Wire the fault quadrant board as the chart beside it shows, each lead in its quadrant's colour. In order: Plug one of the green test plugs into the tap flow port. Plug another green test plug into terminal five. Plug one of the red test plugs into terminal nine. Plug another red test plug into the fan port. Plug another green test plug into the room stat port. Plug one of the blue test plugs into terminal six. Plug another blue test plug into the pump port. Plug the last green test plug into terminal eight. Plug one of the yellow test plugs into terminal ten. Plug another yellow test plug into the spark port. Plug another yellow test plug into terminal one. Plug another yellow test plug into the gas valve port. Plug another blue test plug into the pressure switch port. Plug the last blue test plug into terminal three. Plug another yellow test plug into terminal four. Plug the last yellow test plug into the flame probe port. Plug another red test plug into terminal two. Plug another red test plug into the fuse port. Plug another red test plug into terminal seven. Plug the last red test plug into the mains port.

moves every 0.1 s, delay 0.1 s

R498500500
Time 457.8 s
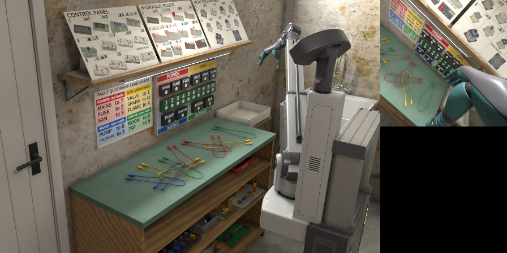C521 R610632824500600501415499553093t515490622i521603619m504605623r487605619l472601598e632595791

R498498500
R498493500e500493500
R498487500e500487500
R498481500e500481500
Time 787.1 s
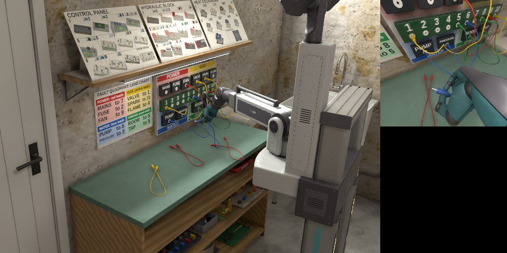C521 R513708791449580469493532594000t518536604i519558604m507533570r492529565l483531557e556660759

R505485528499519497500
R503485528499519497500
R501485528499520497500
R499486527500520498500
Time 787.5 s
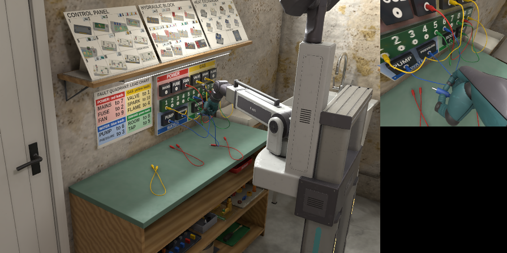C521 R516701804446582481521535591000t519536604i519558604m507533570r492528564l483531557e552653765

R496488527500519498500
R492490527500519498500
R484492528500516499500
R477495528500513499500
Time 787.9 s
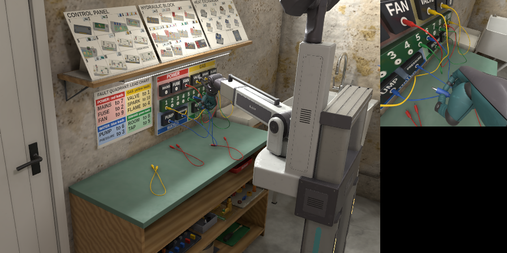C521 R515696816445583496547535581000t519536604i519558604m507533570r492528564l483531557e544648772

R469499529500508499500
R463503530
R462508529
R466511525
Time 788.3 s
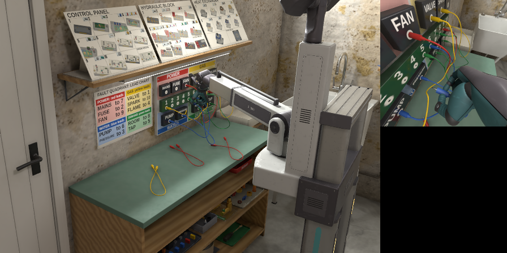C521 R502695829446584503557535574000t519536604i519558604m507533570r492528564l483531557e529647783

R475512519
R484510512
R492506506
Rt499502498i501495497r500501499
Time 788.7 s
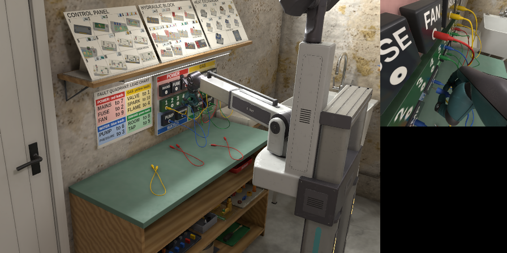C521 R491700837446584503557534574000t519535604i519558604m507533570r492528564l483531557e519651792

R499500500t499501499i501496498m500500503r500501500l501500503
Rm500500505r500501502l501500504
Rm500500505r500501503l500500505
R499499500m500501504
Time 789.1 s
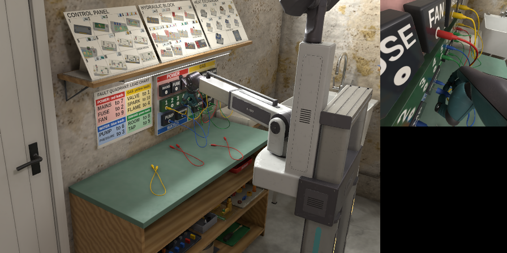C521 R491700838446584503557534575000t519535605i519558604m507533573r492529566l483531558e518651792

R494498501498499498500
R490498503497498496500
R491499504m500500501r499500501l501500502
R495500503
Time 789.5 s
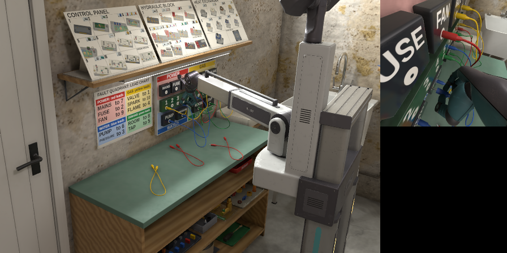C521 R488700838448585501557534575000t519535605i519558604m507534576r492530568l482531561e516650794

R497500503
R497500503
Rr500500499
Rt501502498i501495497r500500498
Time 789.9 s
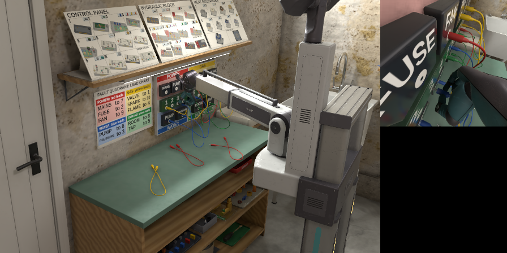C521 R487700839449586500557534575000t518535605i519558604m507533577r492530570l483531562e514650796

Rt502503498i501494497m500500499r500500497l501500499
Rm500499497r500500496l501500498
Rt501504497m500499496r500499496l501500497
R499500500t501505497i501493497m500499496r500500496
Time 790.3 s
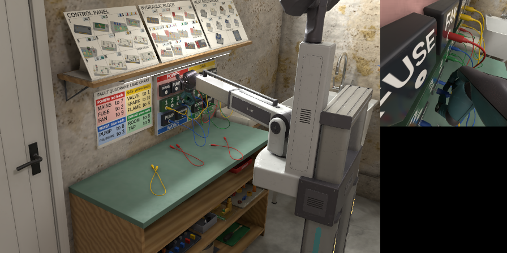C521 R487700839448586500557534575000t518535605i519558604m507533576r492530569l483530561e514650796

R501500498i501493496m500500496r500500496l501500498
R502500498
R503499500t501503497i501495497m500500498l501501499
R501498502t500502498i501497498m500500501l501501501
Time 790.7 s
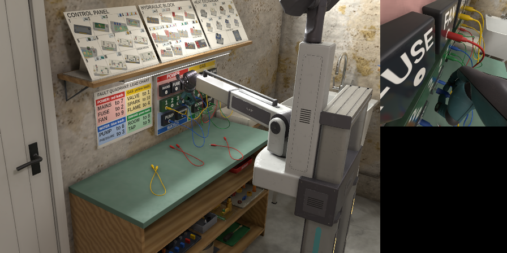C521 R487700838448586500557534575000t519535605i519558604m507533571r492529565l483530558e514650795

R499499502m500500503r499500501l501500503
R497500502m500501505r499500503l501500504
R496500502i500496498l501500504
Rt499501498m500501503r500500502l501501504
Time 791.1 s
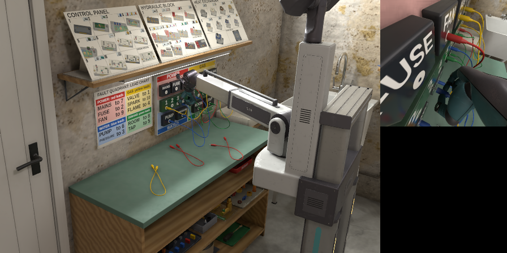C521 R487699839448586500557534575000t519535605i519558604m507533574r492529567l483531559e514649796

R498500501t500502498i501495498m500500502
Rm500500501r500500499l501500501
Rt501503498i501494497m500500499r500500497l501500499
Rt501504498i501493497m500499497r500500496l501500498
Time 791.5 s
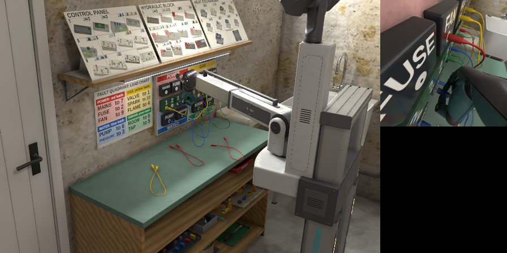C521 R487699839448586500557534575000t519535604i519558604m507533577r492530570l483531562e514649796

Rm500499496r500499496l501500497
R500500499t501505497m500499496r500500496
R502501498i501493496m500500497r499500496l500500498
R502502498m500500497
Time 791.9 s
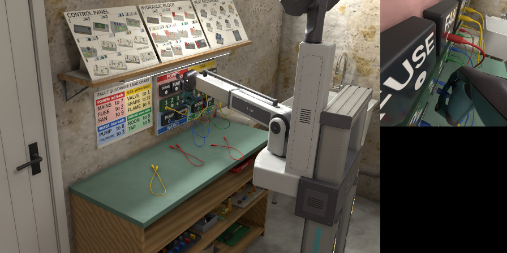C521 R487699839448586500557534575000t519535605i519558604m507532573r492529566l483531559e514649795

R500503499t500503497i501495497m500500499
Rt500502498i501497498m500500502r500500501l501500502
R498501501t499502498m500500504r500500502l501500504
R497500502i501496498m500501505r500500503l501500505
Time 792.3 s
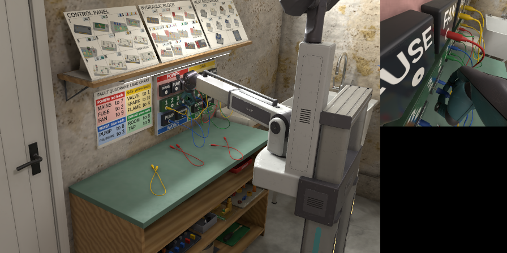C521 R488700838448586500557534575000t520535605i519558604m507532571r492529564l482531557e514650795

R496500503m500501504r500500503
hold
hold
hold
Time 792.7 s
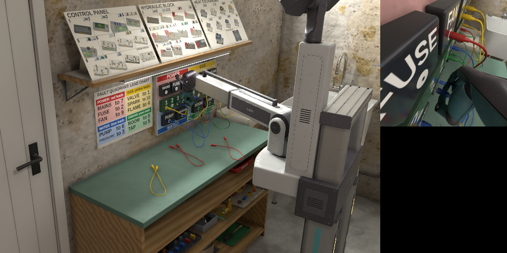C521 R487700839449586500557534575000t519535605i519558604m507533576r492529569l482530561e514650796

R498500502i501495497m500500502l501501502
R496499503t500505496i501492495m499500500l501501501
R494499504t501509495i502489493m500500498r500500497l501500499
R493500505t502511493i503488492m500499496r500500496l501500497
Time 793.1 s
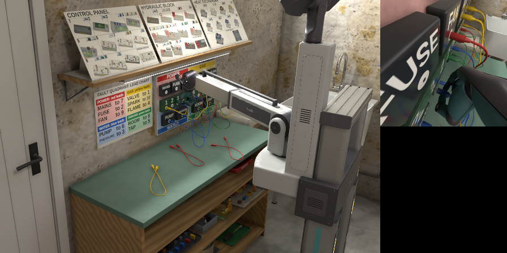C521 R486700840448586500557534575000t518535604i519558603m507533577r492529570l483531562e513650796

R492501505t502513493i503487492m500499496l501500497
R492501505t502514491i503486490m500499496r500500496l501500497
R491500504t503516490i504484489m500500497r499500496
R491500503t504517489i504483488m500500497
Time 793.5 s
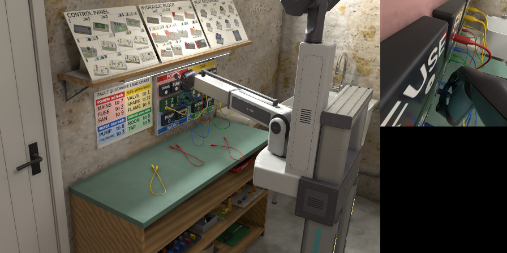C521 R485700841448586500557534574000t517536604i519557603m507532573r492529566l483531559e511650798

hold
R494500502
hold
hold
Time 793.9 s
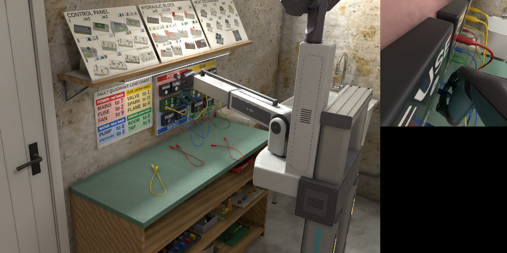C521 R484700842448586500557534574000t517537604i519557602m507533570r492529564l483531557e511650798

R497500499t504513493i503487492r500500499l501500500
R499500498t501505498i501495498l501500500
R499500498t499500500i500501500r499500500l500500501
Rt499499499r499500500l500500501
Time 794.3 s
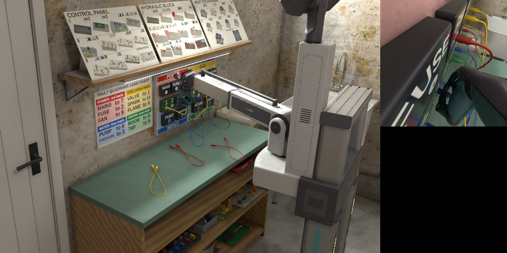C521 R484700841448586500557534575000t518536605i519558603m507533570r492529564l483531557e511650798

Rt499499499i500500499l500500501
Rt500498499l501500500
Rt500496501i500501500
Rt500494500i499506501m500500504r500500503l501500503
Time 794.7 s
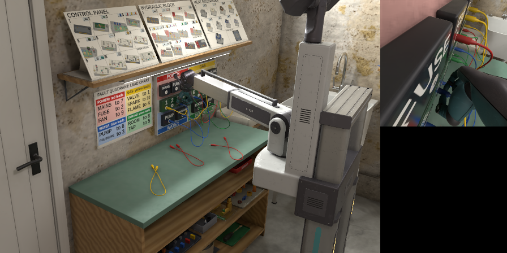C521 R484700841448586500557534575000t517534604i519560603m507532570r492529565l482530557e511650798

Rt500496500i499507502m500501507r500501507l501500505
Ri499506502m500502512r500501505l500501509
Ri499502501l500501505
R501499500t500497500i499502500m499502506r500501503
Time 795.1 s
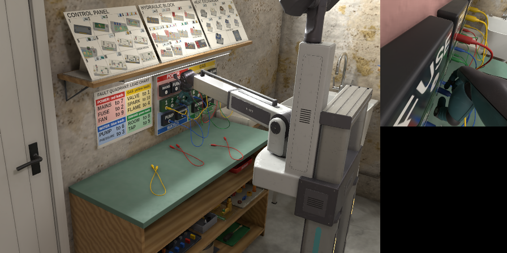C521 R484700841448586500557534575006t517530604i518567605m507534579r492530571l482531564e511650797

R503496500t500493501i499505500m499501503r500501503l500501502
R508492498t499491502i499508500m500501503l500501503
R515489493t499494501m500501503r500501503
R521488485501501500500m500501503r499501503l500501502
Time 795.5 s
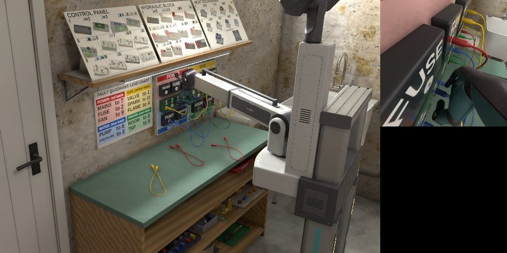C521 R486697840448586500557534575017t517522605i517573605m506535584r492531574l482532566e512648797

R523489475504502500500l500501502
R521491465507503500500r500500502l501500504
R516494454511506501500l501500503
R508499448512508501500r500500501l501500501
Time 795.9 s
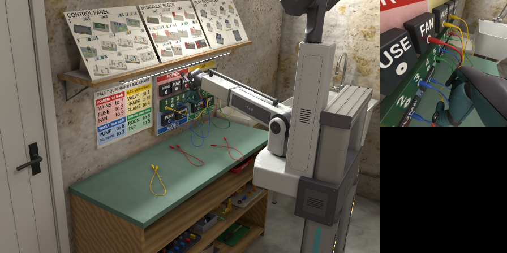C521 R496693828448585509560529575020t516521605i517576605m506536586r491531577l482532569e521646784

R499505445512508501500l500500501
R491511447511508501500
R485517448509509500500
R481521452507509500500
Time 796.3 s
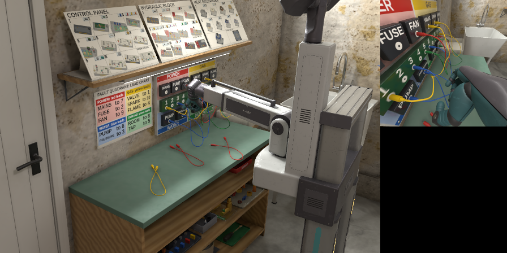C521 R495695806449581530568517571020t516521605i517576605m506536587r491532578l482532570e522652755

R477525455506509500500
R475527457505509500500
R474528458503508500500
R474529460501508499500
